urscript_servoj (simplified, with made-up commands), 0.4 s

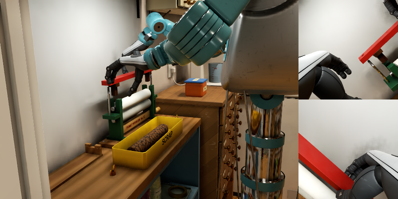R joints 42 5 -47 91 6 -89 47, 516 -31 251, 0 0 -100, 100 0 0, 28, tips 15 25 125, 22 68 125, 4 69 125. L joints 24 57 -63 129 -23 -66 84, 431 218 247, 50 0 -87, -87 1 -50, 58, tips 15 -10 124, 21 -83 126, 4 -84 126. Torso joints 495. Base. Camera -28 1030 412, 40 -89 -22, -92 -40 -3
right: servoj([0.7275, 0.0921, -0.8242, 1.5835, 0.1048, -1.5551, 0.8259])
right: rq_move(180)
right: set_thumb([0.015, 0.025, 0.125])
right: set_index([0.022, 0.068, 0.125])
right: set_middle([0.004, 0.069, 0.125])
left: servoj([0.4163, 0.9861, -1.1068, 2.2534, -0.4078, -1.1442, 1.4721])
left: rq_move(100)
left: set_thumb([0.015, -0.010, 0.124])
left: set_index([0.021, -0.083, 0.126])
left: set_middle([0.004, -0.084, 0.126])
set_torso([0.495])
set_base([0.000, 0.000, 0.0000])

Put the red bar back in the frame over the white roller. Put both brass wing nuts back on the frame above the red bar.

right: servoj([0.7201, 0.0982, -0.8177, 1.5873, 0.1033, -1.5466, 0.8323])
right: rq_move(220)
right: set_thumb([0.018, 0.053, 0.115])
right: set_index([0.021, 0.051, 0.119])
right: set_middle([0.004, 0.060, 0.122])
set_base([0.000, 0.000, -0.0001])
